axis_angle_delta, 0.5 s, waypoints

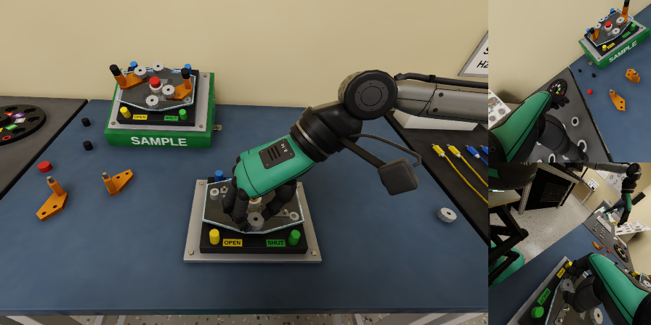R 366 -114 67, 0 3 -100, 4 100 3, 17, tips 10 31 123, 24 63 125, 5 63 125, -10 40 61, -21 39 56. L 496 346 154, 0 0 -100, -99 17 0, 96, tips 15 12 123, 21 -106 124, 4 -106 125, -13 -107 122, -28 -104 102. Base. Head -16 32. Camera 176 -25 379, 69 -23 -69, -26 -96 5

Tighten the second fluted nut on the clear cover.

right position: 0.0 0.1 0.1; rotation: 0.02 0.00 -1.00 20.9; gripper: 0.2; thumb: 1.2 3.1 -1.4; index: -0.3 -1.5 -0.6; middle: 0.0 -1.4 -0.7; ring: 0.0 0.1 -0.4; little: 0.0 0.2 -0.4
left position: 0.0 0.0 0.0; rotation: -0.30 -0.92 0.24 0.2; thumb: 0.0 0.0 0.0; middle: 0.0 0.0 0.0
base: 0.0 0.0 0.0
head: -0.2 -0.1
